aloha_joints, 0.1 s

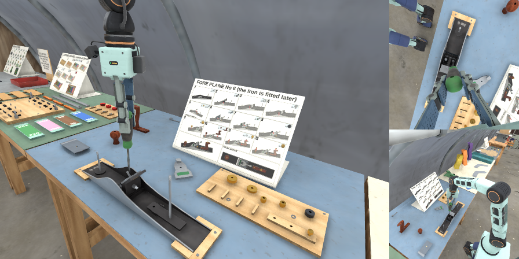R joints -6 17 -26 101 9 64 33, 472 -123 214, 0 1 -100, 83 56 1, 31. Torso joints 310. Base. Camera 166 -558 423, 74 53 -41, 60 -80 4
[-0.105, 0.305, -0.462, 1.762, 0.159, 1.112, 0.569, 0.23, 0.310, 0.000, 0.000, 0.000]

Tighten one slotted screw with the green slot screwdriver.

[-0.039, 0.301, -0.372, 1.755, 0.128, 1.114, 0.107, 0.16, 0.310, 0.000, 0.000, 0.000]
